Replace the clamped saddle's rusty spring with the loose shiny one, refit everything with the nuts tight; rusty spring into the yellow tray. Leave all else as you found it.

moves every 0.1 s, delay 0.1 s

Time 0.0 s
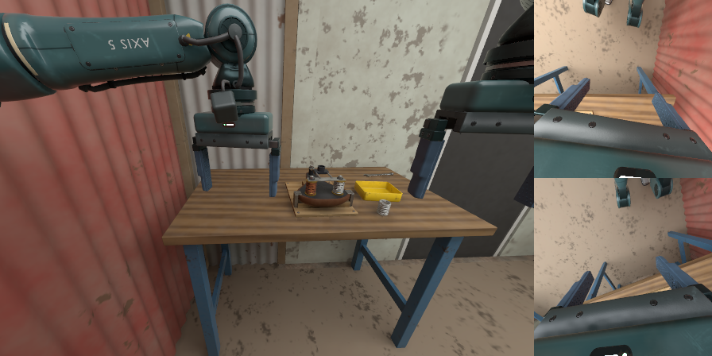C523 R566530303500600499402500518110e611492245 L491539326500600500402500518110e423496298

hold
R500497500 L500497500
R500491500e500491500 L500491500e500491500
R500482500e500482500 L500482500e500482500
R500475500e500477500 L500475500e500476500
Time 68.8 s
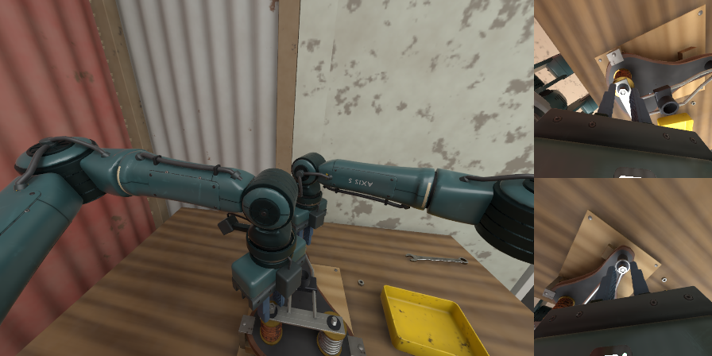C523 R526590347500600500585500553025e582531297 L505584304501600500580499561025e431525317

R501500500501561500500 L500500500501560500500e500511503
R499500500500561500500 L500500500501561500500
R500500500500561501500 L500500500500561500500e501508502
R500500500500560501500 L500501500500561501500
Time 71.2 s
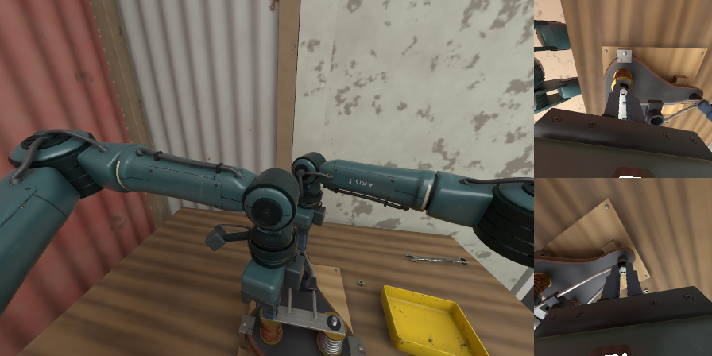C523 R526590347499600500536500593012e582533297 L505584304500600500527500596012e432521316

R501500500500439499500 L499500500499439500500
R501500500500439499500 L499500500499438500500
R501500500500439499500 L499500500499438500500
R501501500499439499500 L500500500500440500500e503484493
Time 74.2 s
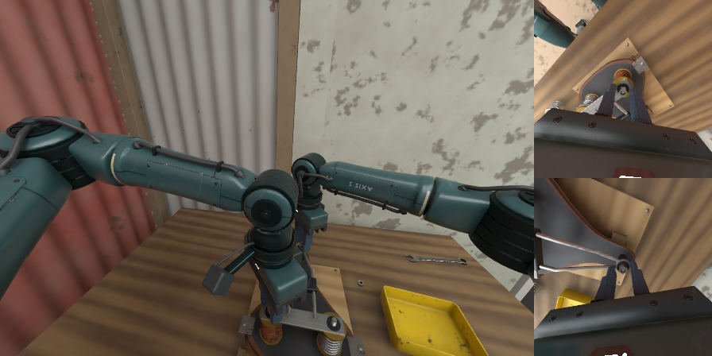C523 R526590347500600500473500596025e583536298 L505584304501600500464500593025e432518315

R500500500500560500500 L500500500500560501500
R500500500501560501500 L500500500501560501500e500511504
R500500500501560501500 L500500500501561500500
R500499500501560500500 L500500500500561500500e499510503
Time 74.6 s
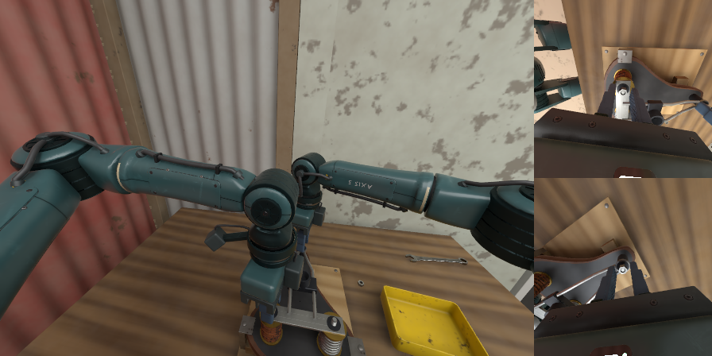C523 R526590347500600500564500577025e583534297 L505584304500600500556499583025e431524317

R500499500500560500500 L500500500500560501500
R500500500500560501500 L500500500500560500500e501508502
R500501500500561501500 L500501500500560500500
R500500500500560500500e498493499 L500500500501560500500
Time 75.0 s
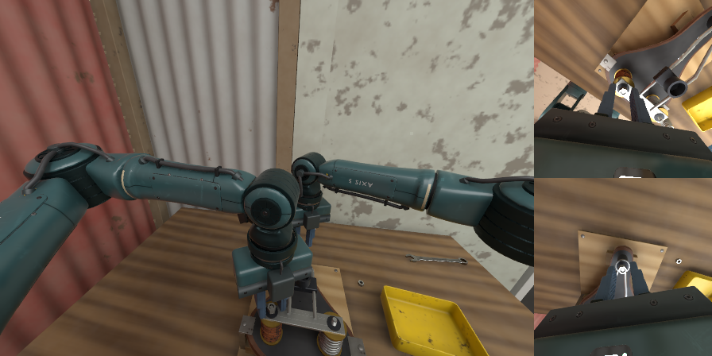C523 R526590347500600500599500512025e582532297 L505584304500600500598500521025e432527318

R499500500500561500500 L500500500501561500500
R500500500501561500500 L500500500500561500500e501509502
R500500500501560501500 L500501500500560501500
R500500500500560501500 L500500500500560500500e501506501
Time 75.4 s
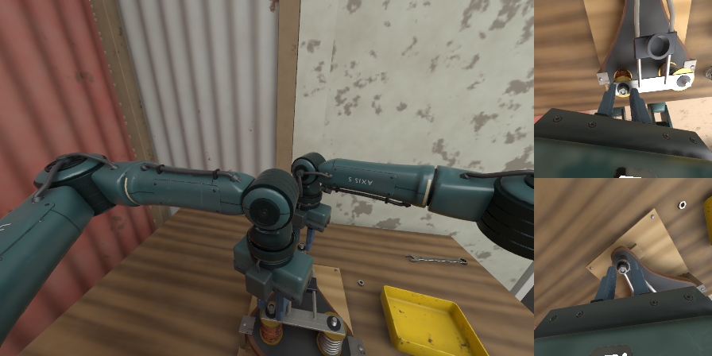C523 R526590347500600500566500425025e582529297 L505584304500600500573500431025e432532320

R500499500500557500475 L500500500500556500475
R500500500500538500500 L500499501500538500500
R500500500500513500500 L500500500500514500500
R500500500500481500500 L500500500500481500500
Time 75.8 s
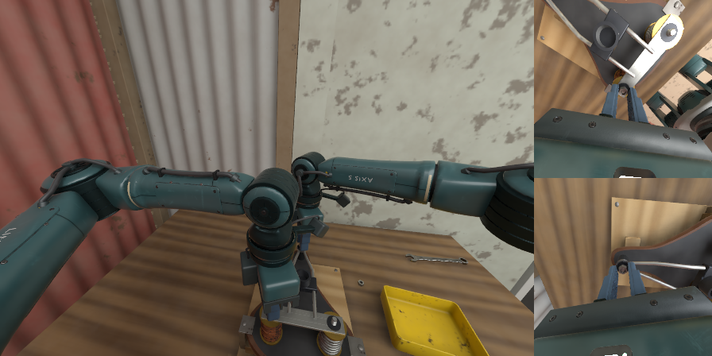C523 R526590347500600500507500400013e581528296 L505584304500600500516500401013e432534320

R500500500500455500500 L500500500500454500500
R500500500500441500500 L500500500500441500500e499489498
R500500500499439499500 L500500500500439500500
R500500500500439499500 L500500501500439500500
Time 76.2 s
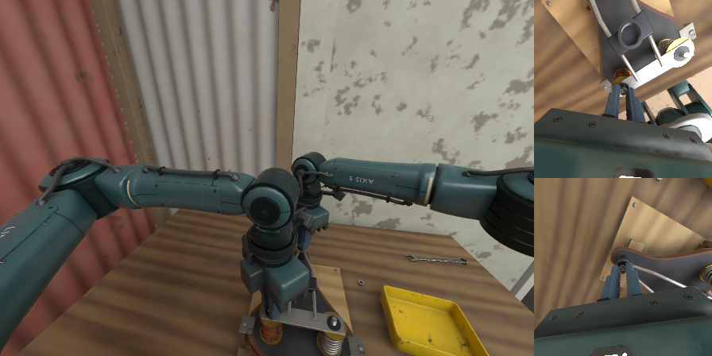C523 R526590347500600500564500423012e582530297 L505584304500600500571500430012e432531319

R500500500500439499500 L500500501500439500500e500489497
R501500499500439499500 L500500501500439500500
R501501499499439499500 L500500501500438500500
R501501499499439499500 L500500501500439500500
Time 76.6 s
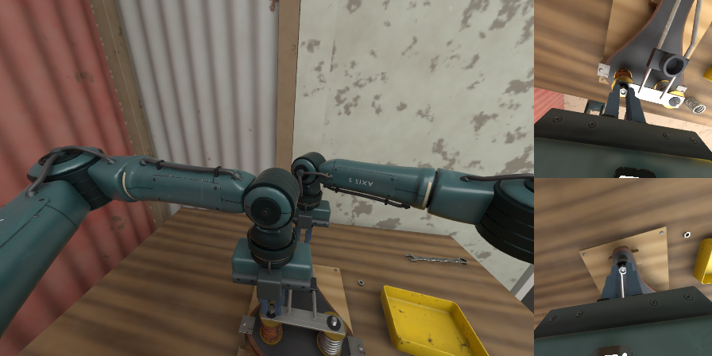C523 R526590347500600501599500489012e582532297 L505584304500600500600500498012e432528319

R501501499499439499500e500502500 L499500501500439500500e499489497
R501501499499438499500 L499500501500438500500
R501501499499439499500 L499500500500439500500e498487496
R501501499499439499500 L499500500500439500500
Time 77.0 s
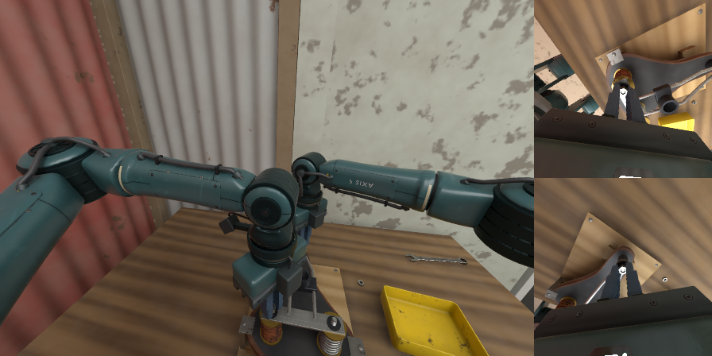C523 R525590347499600500572500569012e583533297 L505584304501600500565500576012e431524317

R501501500499439499500 L499500500500439500500e500486495
R501501500499439499500 L499500500500438500500
R501501500500439499500 L499500500500439500500
R501501500500439499500 L499500500499440500500e501486494
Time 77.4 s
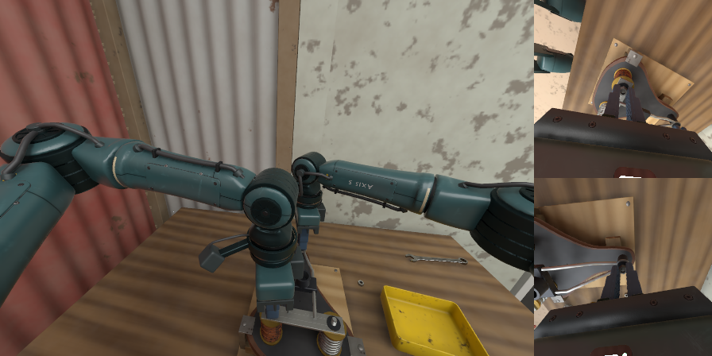C523 R525590347500600500493500600012e583535298 L505584304501600500483500599012e431519316

R501501500500439499500 L499500500499439500500
R501501500499439499500 L499500499500439500500
R501501500499439499500 L499500499500439500500e502485493
R501501500500439499500 L499500499499439500500
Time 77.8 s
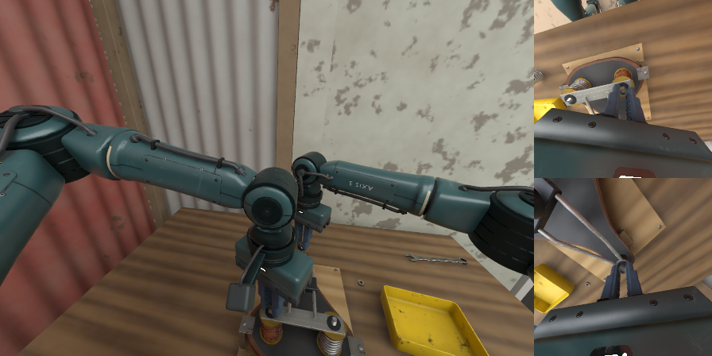C523 R526590347499600500413500550012e583537298 L505583304501600501409500542012e432512312

R501500500500439499500 L499500499499439500500e503483492
R501499500500439499500 L500499499499439500500
R500498500500443499500 L500498500500443500500
R500498500500463499500 L500498500500463500500
